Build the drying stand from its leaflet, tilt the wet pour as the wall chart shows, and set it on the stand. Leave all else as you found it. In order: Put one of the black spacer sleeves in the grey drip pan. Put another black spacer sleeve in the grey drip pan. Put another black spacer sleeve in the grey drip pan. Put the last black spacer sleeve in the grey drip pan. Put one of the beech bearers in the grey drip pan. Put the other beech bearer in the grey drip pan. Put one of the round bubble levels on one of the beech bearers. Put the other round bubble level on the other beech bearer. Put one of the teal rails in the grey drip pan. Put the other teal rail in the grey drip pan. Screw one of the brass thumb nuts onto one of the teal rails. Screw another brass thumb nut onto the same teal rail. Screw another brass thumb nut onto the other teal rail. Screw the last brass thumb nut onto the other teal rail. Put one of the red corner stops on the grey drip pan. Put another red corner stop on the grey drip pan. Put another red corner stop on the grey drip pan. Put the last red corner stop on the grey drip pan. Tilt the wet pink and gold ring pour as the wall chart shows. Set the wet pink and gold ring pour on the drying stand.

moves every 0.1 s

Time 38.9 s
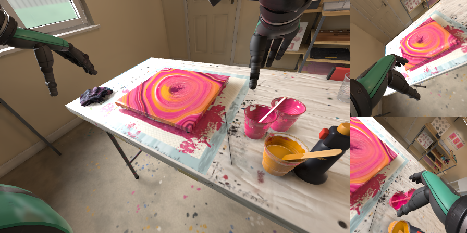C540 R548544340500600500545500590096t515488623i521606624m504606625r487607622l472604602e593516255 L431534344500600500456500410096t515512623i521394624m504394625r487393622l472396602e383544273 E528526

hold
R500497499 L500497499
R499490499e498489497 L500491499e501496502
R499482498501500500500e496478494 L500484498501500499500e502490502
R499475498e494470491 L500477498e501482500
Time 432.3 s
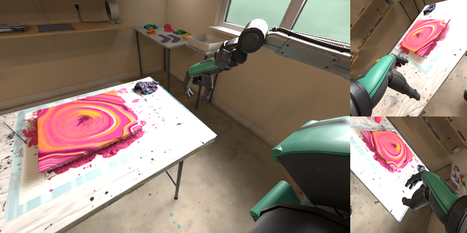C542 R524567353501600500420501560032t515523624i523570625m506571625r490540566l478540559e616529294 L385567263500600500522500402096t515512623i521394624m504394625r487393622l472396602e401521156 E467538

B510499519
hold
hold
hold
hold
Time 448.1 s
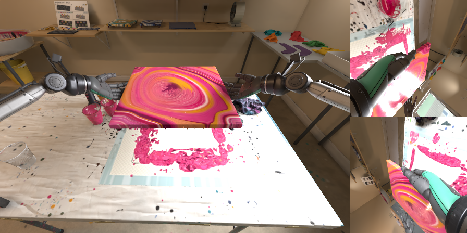C543 R551566380415486551512590543015t569588587i530614618m505622625r481614619l457598603e622546266 L453566381584487552513411457016t569413587i530385618m505378625r481385619l458403603e387555266 E500538

Li499502501 B497506515
Rl500498500 B497507517
B497508518
Lm500503501l500499500 B497508517
B496507517
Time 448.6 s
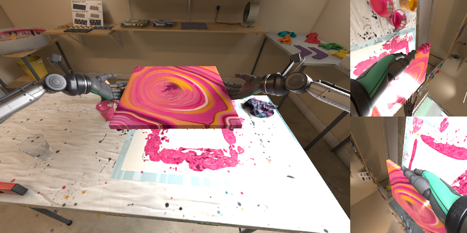C543 R551566380415486551512590543015t569588587i530614618m505622625r481614619l457597603e622546266 L453566381584487553513411457016t569413587i530386618m505378625r481385619l458403603e388555266 E500538

B496507516
B497507515
Ll500501501 B498506514
Li499502500l500502501 B498505512
Rm501497501 B498505510
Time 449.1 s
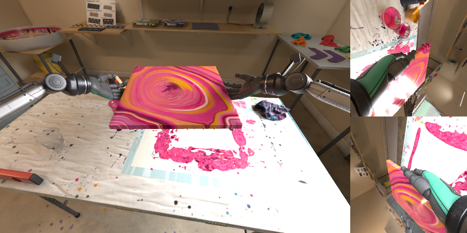C543 R551566380415486551512590543015t569588587i530614618m505622625r481614619l457597603e622546267 L453566381584487553513411457016t569413587i530386618m505378625r481385619l457402603e387555266 E500538

B498504507
Ll501501500 B499502504
Lm501503500
B500501502
B499502505
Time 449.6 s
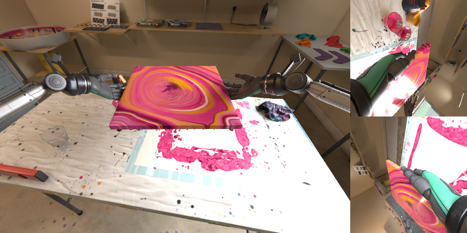C543 R551566380415486551511590543015t569588587i530614618m506622625r481614619l457597603e622546266 L453566381584487552513411457015t569413587i530386618m506379624r481385619l458403603e387555266 E500538

B499503507
Lm500502501 B498504509
B497505512
Rm500498501l501499501 Li498501501 B497506514
Lm500502502 B497507515
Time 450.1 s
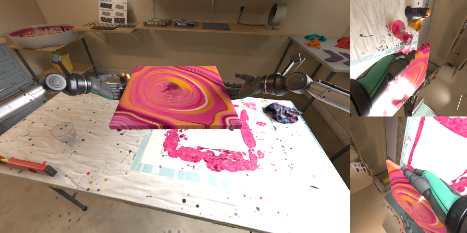C543 R551566380415486551511590543015t569588587i530614618m506622625r481614619l457597603e622546266 L453566381584487552513411457016t569413587i530386617m505378624r481385619l458403603e387555266 E500538

Li498502502 B497507517
Rl500499501 Li499502502l500501501 B497508518
B497508517
Lm501503501 B496508516
Li499503501 B496507516
